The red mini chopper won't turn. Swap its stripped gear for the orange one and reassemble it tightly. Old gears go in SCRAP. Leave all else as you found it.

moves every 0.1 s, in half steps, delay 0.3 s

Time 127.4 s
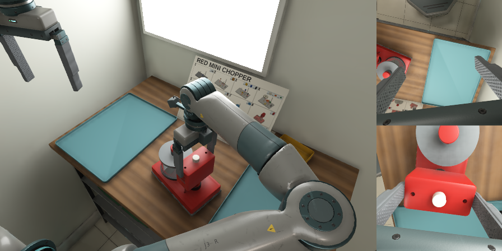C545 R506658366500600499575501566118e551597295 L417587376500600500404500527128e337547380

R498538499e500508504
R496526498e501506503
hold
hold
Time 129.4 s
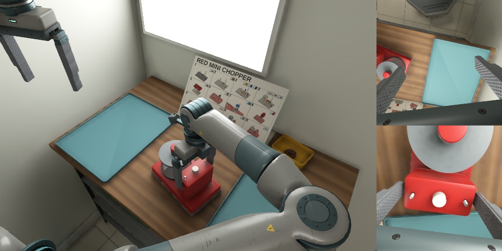C545 R506672366500600500575500566128e552602296 L417587376500600500404500527128e337547380

R501442498
R503426497500498500500
R515426500500492500460
R544452504500476500460
R579484509500460500460e507508475
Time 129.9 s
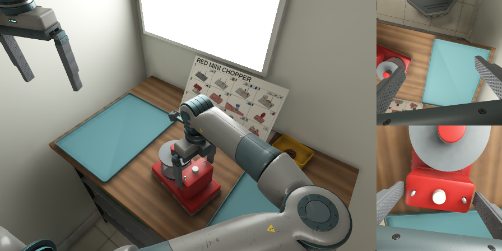C545 R506669366500600500575500566128e552601295 L417587376500600500404500527128e337547380

R606518512500446500460
R621540514500440500460
R625550514501436498484
R625554514501436498500
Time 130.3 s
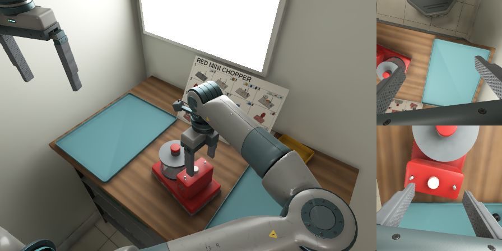C545 R510659367500600500570500572088e552599292 L417587376500600500404500527128e337547380

R625554514501436498500
R628556513501436498500e505526494
R628556513501434498500e503522503
R628556513503434499500e501520512
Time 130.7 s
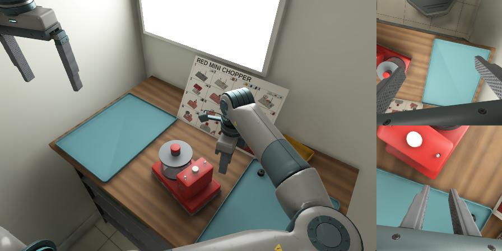C545 R533666370499600500537501593035e554605288 L417587376500600500404500527128e337547380

R627556515503434499500e499520522
R627556515503436497500
R621552514502440496500
R608548513502446496500
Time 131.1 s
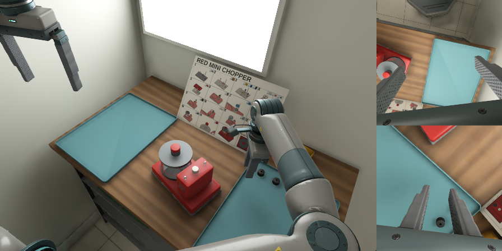C545 R554676372498600499501501600035e555610287 L417587376500600500404500527128e336547380

R583538511502458496500
R556530507502470496500
R529518504502482496500
hold
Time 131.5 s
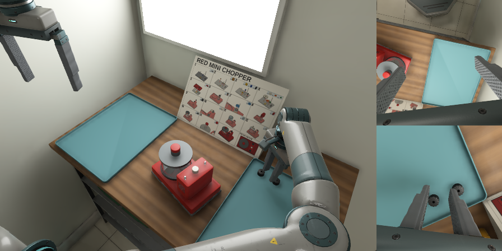C545 R573684374498600500470500595035e555613292 L417587376500600500404500527128e336547380

hold
hold
R498500499
R498516499
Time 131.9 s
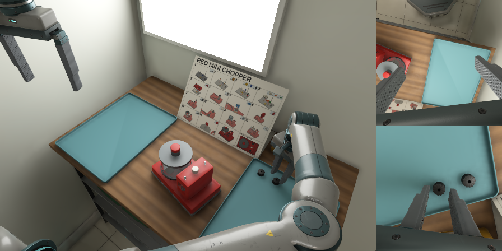C545 R582689375499600500454500589035e554615295 L417587376500600500404500527128e336547380

R498534499
R498542499
R498538499
R498522499
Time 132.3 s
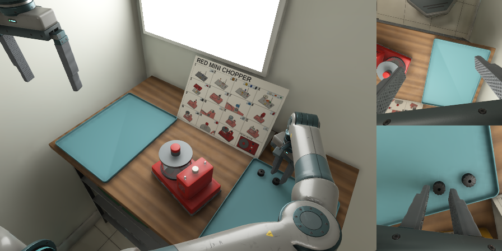C545 R583690375500600500453500588035e554615295 L417587376500600500404500527128e336547380

hold
hold
hold
R496498498500500500479
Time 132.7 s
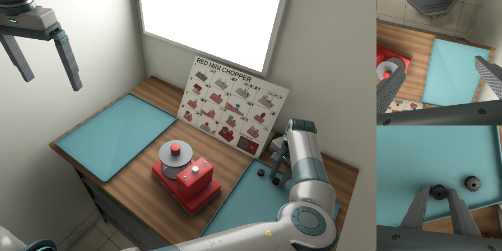C545 R583697376500600500453500588035e554618296 L417587376500600500404500527128e336547380

hold
hold
hold
R496492498
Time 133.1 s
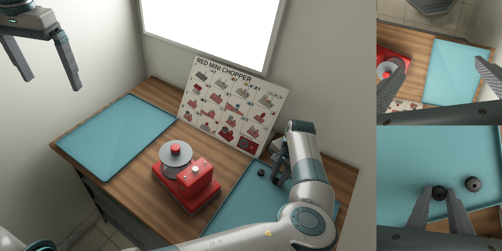C545 R583697375500600500453500588027e554618296 L417587376500600500404500527128e336547380

R495468498
R485442495501494498500
R458418490501480498500e503468479
R427410483500466500500
R401414478498452499500
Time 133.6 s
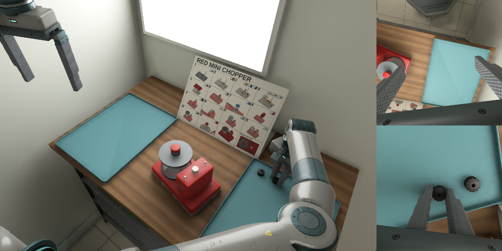C545 R583696375500600500453500588024e554617295 L417587376500600500404500527128e336547380

R384426475497444501500
R376436473497440501500
R370442473499438502500
R368446472499438502500
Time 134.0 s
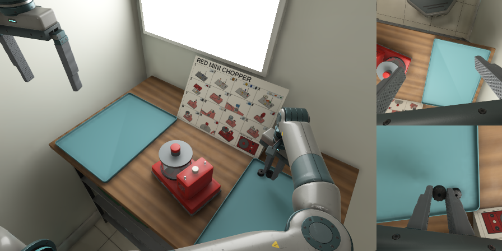C545 R571682373501600501437500577024e555612289 L417587375500600500404500527128e336547380

R368446472499436502500e498480495
R368446472497436503500e497476503
R368446472497436503500e495474511
R366448471497436501500e494476519
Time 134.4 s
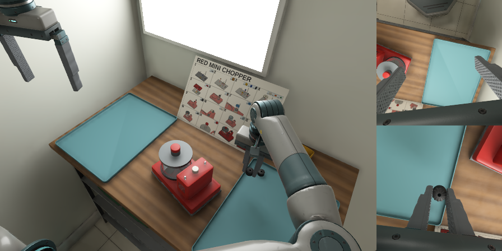C545 R550672369501600501414501551024e556610284 L417587376500600500404500527128e336547380

R368448472497436501500e492470523
R368446472499436502500e489472535
R368446472499438502500e487466540
R374452474499440502500e485464544
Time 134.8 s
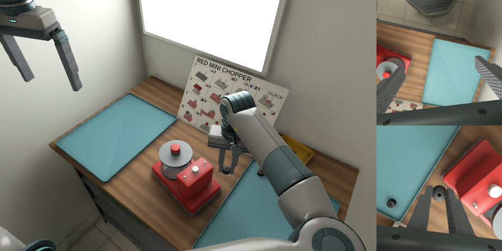C545 R529664365501600500401501516024e555606284 L417587376500600500404500527128e337547380

R386462476497446501500
R411484482497458503500
R438500488497472501500
R464508493499484502500
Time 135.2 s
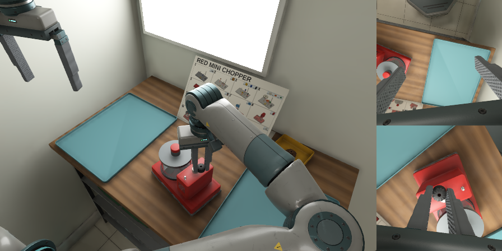C545 R508656361501600501402502481024e553601289 L417587376500600500404500527128e337547380

hold
R493502497
hold
hold
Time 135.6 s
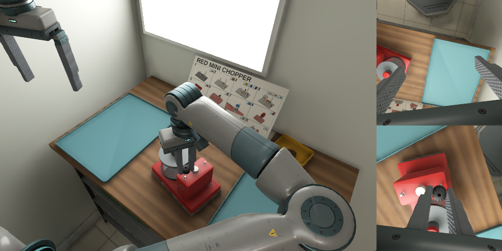C545 R498655359501600500406501466024e552598295 L417587376500600500404500527128e337547380

hold
R498516499500498500500
R496534498
R497542497
R497536497
